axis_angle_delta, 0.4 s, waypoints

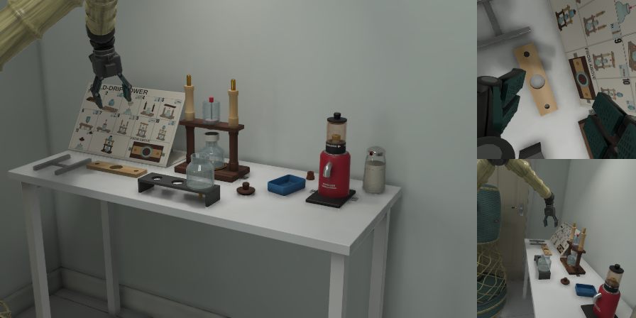R 636 155 234, 15 16 -98, 99 -3 15, 81. Camera 123 -1739 631, 43 85 -30, 89 -45 0

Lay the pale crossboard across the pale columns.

position: -4.6 3.9 -11.0; rotation: -0.31 0.15 0.94 25.3
